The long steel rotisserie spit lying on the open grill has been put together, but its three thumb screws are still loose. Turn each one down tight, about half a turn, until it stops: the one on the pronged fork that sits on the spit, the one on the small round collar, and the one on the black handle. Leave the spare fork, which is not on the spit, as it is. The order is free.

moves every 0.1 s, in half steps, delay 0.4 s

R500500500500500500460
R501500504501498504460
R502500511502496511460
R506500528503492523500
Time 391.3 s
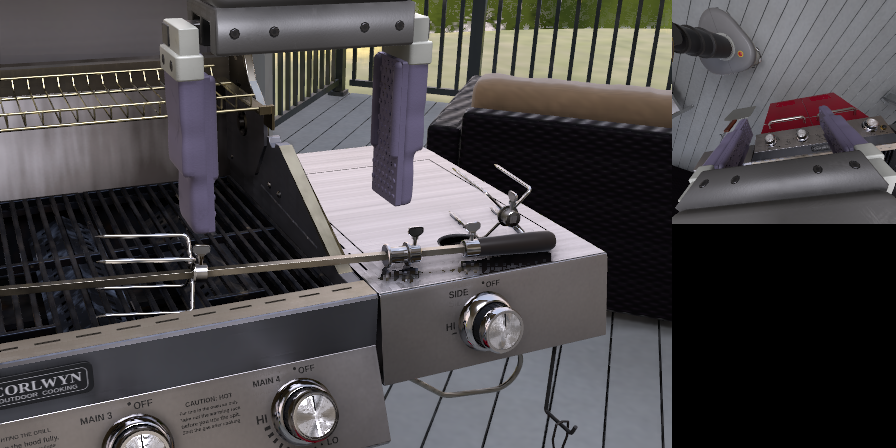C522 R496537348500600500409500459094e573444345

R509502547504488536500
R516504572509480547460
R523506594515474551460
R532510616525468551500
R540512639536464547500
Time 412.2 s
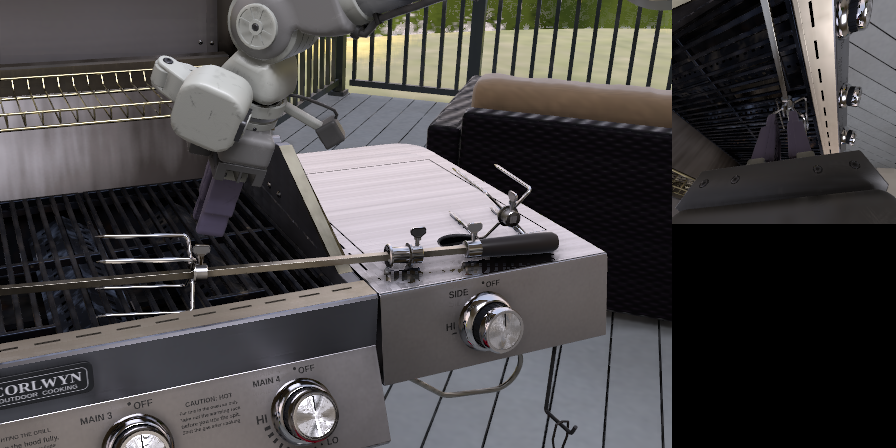C522 R468584452468594515526523406016e558505407

hold
hold
hold
R500500500500500500492
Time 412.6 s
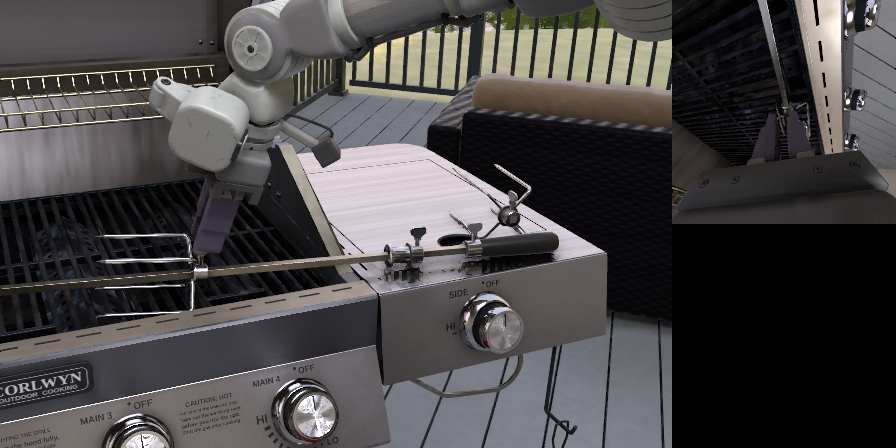C522 R466590453468594514526523406016e557511406

hold
hold
hold
R500498500500504500500
R500498500493520503500
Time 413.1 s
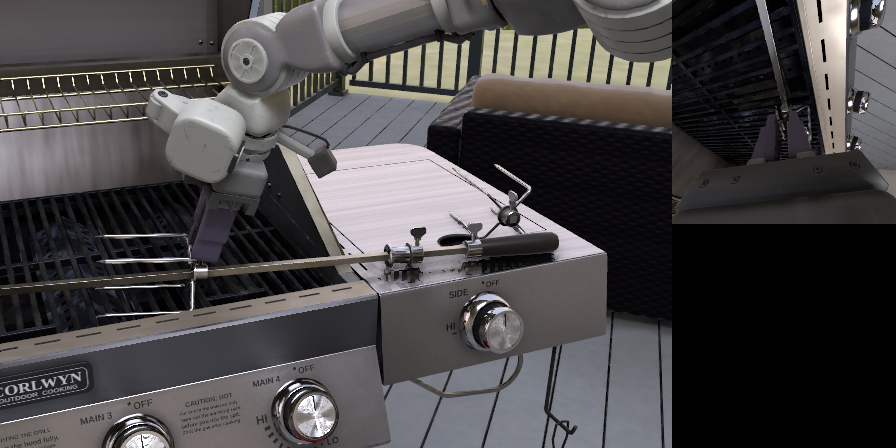C522 R466592453468594514526523406016e556514405

R500498500486540507500
R500500500477570511500
R500500498468594515500
R500500498463612518500
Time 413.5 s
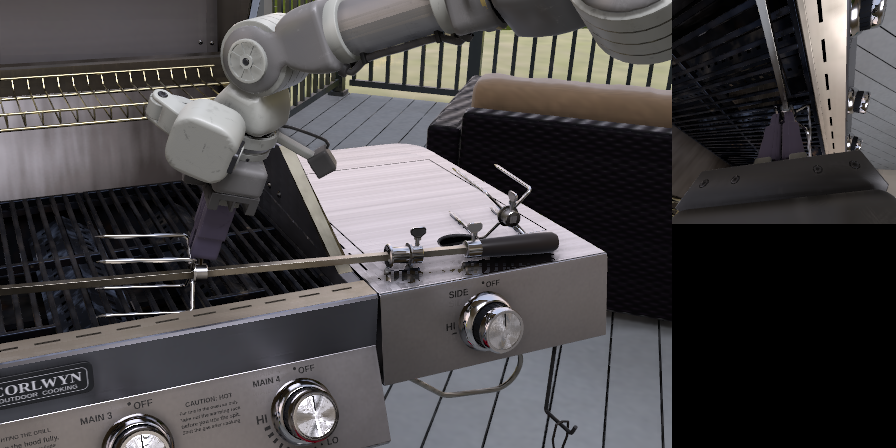C522 R466592453468594515525523406006e555514405

R500498500459620519500
R500498500459624519500
R500498500458626521500
R500498500458626521500
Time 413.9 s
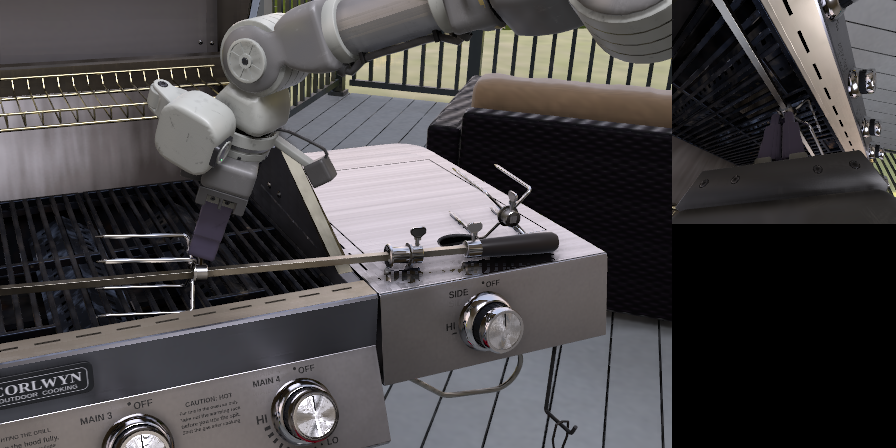C522 R466592453468594515494513401006e555514405

R502498500458626521500
R502498500457626519500
R502500500457628519500
R502500500457628519500
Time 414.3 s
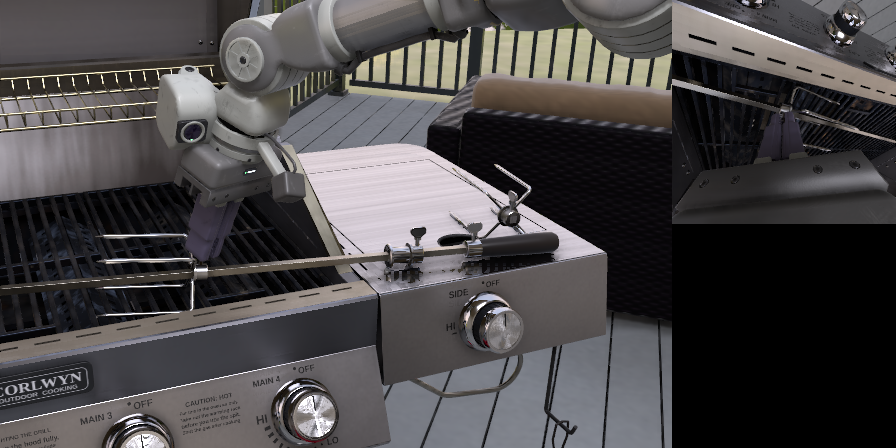C522 R465592453468594514427485433006e554512403

R502500500459626519500
R502500500459624519500
R502500500461620518500
R502500500463608516500e497500495
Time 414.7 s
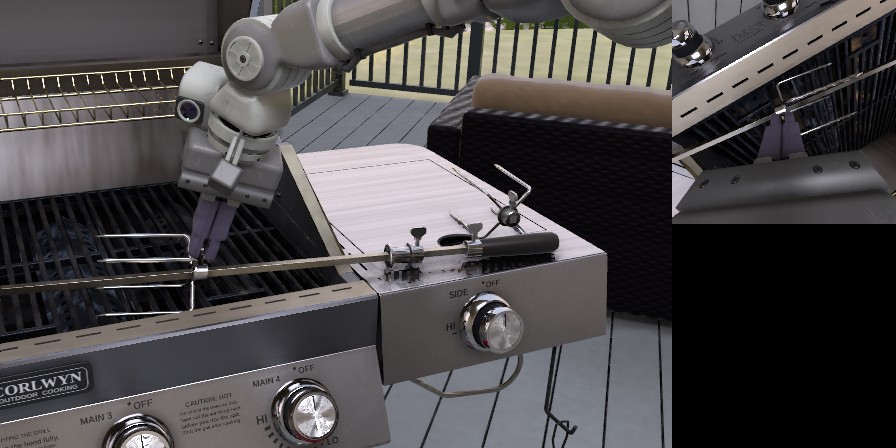C522 R465592453468594514406467501006e552511401

R500500498468594513500
R500500498473576512500
R502500499479562510500
R500500498484548507500
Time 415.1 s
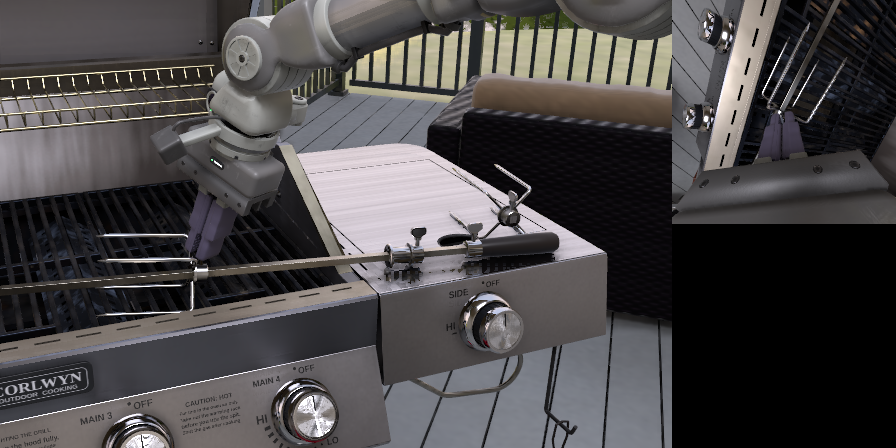C522 R466592453468593515434466567006e551510400

R500500500486538505500
R500498500489528504500
R500498500491524504500
R500498498495518503500
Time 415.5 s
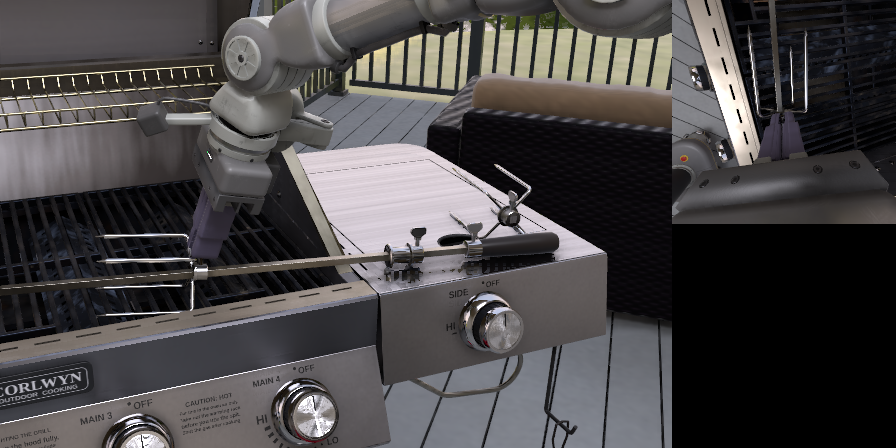C522 R466592453468593515470475592006e551510399

R500498498495516503500
R500498500498512501500
R500498500498510501500
hold
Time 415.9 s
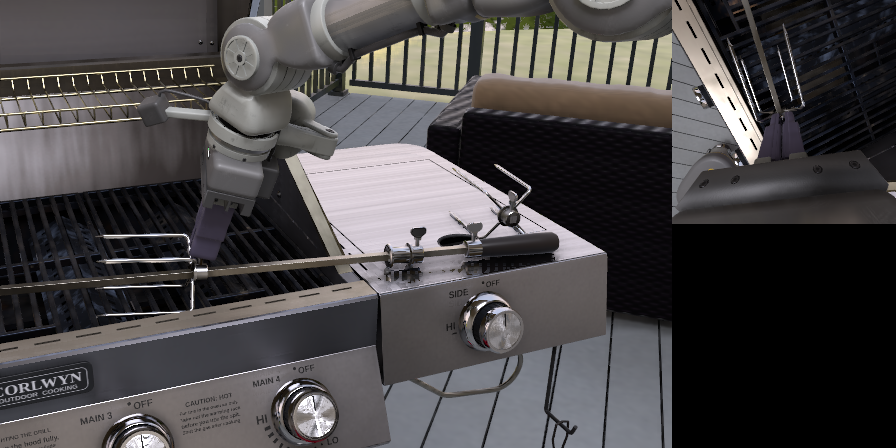C522 R466592453468594515487480597006e551511399

hold
hold
hold
hold
